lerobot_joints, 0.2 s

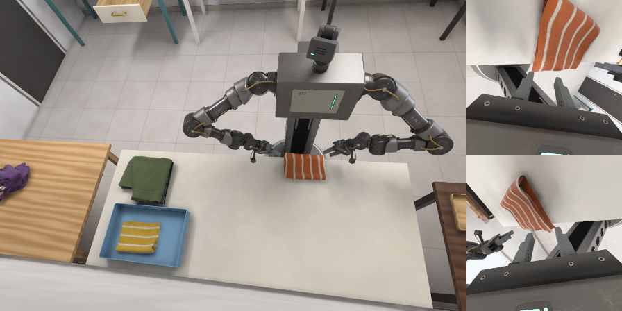R joints 56 61 -121 135 -9 -18 -43, 221 -163 874, -1 72 -70, -24 -68 -69, 43. L joints 40 56 -101 141 -25 -39 -47, 192 134 872, 0 -61 -79, 2 -79 61, 42. Torso joints 820. Base. Camera 879 -155 2270, -41 -16 -90, -13 98 -12
{"right_j1.pos": 56.3, "right_j2.pos": 61.2, "right_j3.pos": -121.4, "right_j4.pos": 134.7, "right_j5.pos": -9.1, "right_j6.pos": -17.7, "right_j7.pos": -42.8, "right_grip.pos": 39, "left_j1.pos": 39.8, "left_j2.pos": 55.5, "left_j3.pos": -100.8, "left_j4.pos": 141.3, "left_j5.pos": -25.4, "left_j6.pos": -38.7, "left_j7.pos": -47.4, "left_grip.pos": 38, "t1.pos": 820.0, "forward.pos": 0.0, "left.pos": 0.0, "turn_left.pos": 0.0}

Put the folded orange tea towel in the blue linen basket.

{"right_j1.pos": 51.6, "right_j2.pos": 58.8, "right_j3.pos": -121.2, "right_j4.pos": 134.7, "right_j5.pos": -5.9, "right_j6.pos": -21.3, "right_j7.pos": -53.8, "right_grip.pos": 39, "left_j1.pos": 32.7, "left_j2.pos": 59.7, "left_j3.pos": -98.7, "left_j4.pos": 138.1, "left_j5.pos": -17.1, "left_j6.pos": -30.9, "left_j7.pos": -59.3, "left_grip.pos": 38, "t1.pos": 819.9, "forward.pos": -0.1, "left.pos": 0.0, "turn_left.pos": 0.0}
